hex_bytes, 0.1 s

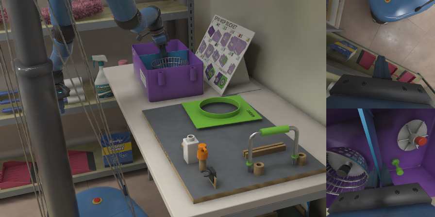R -25 570 1759, 20 98 5, -23 0 97, 12. L -565 817 1769, 0 100 0, -82 0 -57, 0. Base. Camera 1487, -2 43 90, 100 6 0

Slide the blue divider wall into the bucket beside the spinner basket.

800800800800800800CDD800800800800800800FFF800800800
